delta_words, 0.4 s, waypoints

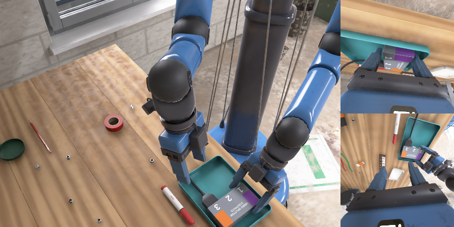R 39 591 385, 20 97 -15, 54 2 84, 58. L 198 808 430, -40 87 -29, 59 1 -81, 80. Base. Camera 1683, -1 74 67, 100 1 0

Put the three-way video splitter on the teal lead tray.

R right 0 L right 14 up 66 away 9 ccw 1 B500500500
